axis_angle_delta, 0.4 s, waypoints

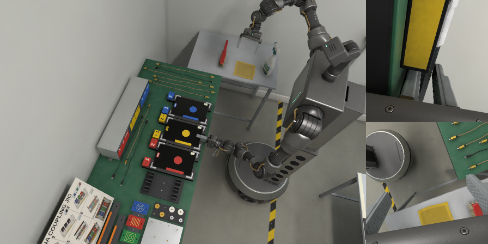R 481 -293 363, 0 34 -94, 100 0 0, 110. L 557 273 30, 100 9 0, 0 0 100, 17. Base. Camera 402 1024 1475, 17 -48 -86, -91 -41 5

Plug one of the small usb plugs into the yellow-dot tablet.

right position: -0.1 0.0 0.0
left position: -6.8 -1.2 0.5; rotation: 0.75 0.34 -0.57 0.1; gripper: 2.5
base: 0.0 0.0 0.0
